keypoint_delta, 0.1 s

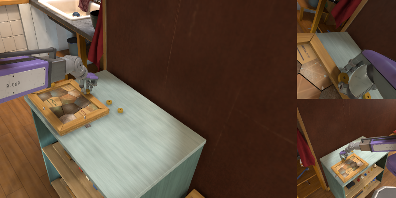R -248 668 961, -1 100 -1, 39 1 92, 21, tips 15 28 122, 24 63 123, 6 64 123, -8 28 66, -17 31 57. Base. Camera 719, 6 58 81, 100 -10 0

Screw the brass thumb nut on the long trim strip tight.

R499499500498501520505500480t502510497i499492498m500494498r500501498l500500500 B500500500
